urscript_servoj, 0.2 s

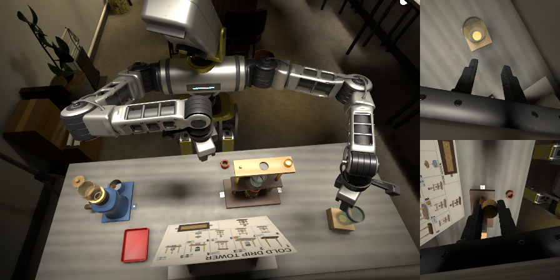R joints 112 19 -84 106 -66 96 -17, 337 -15 1118, 0 -1 -100, -96 -29 1, 25. L joints 94 71 -90 95 -107 86 -112, 485 453 1005, 24 24 -94, 70 -71 -1, 40. Torso joints 426. Base. Camera 642 6 1705, -52 1 -86, 5 100 -2
servoj([1.9528, 0.3252, -1.4730, 1.8471, -1.1560, 1.6832, -0.3049]) # right
rq_move(197) # right
servoj([1.6326, 1.2477, -1.5786, 1.6544, -1.8738, 1.4930, -1.9497]) # left
rq_move(163) # left
set_torso([0.426])
set_base([0.000, 0.000, 0.0000])

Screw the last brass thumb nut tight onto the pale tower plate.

servoj([1.9677, 0.1438, -1.4887, 1.6449, -1.1669, 1.6748, -0.3307]) # right
rq_move(254) # right
servoj([1.6345, 1.2477, -1.5774, 1.6538, -1.8720, 1.4954, -1.9513]) # left
set_torso([0.425])
set_base([0.000, 0.000, 0.0001])
